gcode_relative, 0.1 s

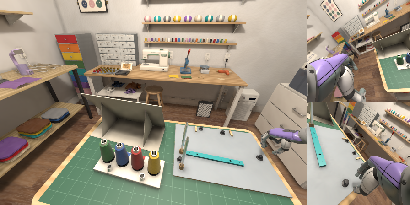R 424 -616 75, 0 0 -100, 99 16 0, 26, tips 15 27 124, 23 67 125, 6 67 125, -10 40 66. L 401 418 441, 0 0 -100, -100 0 0, 40, tips 15 -9 116, 15 -84 116, 7 -43 74, -10 -40 66. Base. Camera 172 -17 560, 83 -16 -54, -19 -98 0

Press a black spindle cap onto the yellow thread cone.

T1 G91 G1 X-0.6 Y1.0 Z-1.7 A0.0 B0.0 C0.0 S25.7
T2 G91 G1 X0.0 Y0.0 Z0.0 A0.0 B0.0 C0.0 S39.3
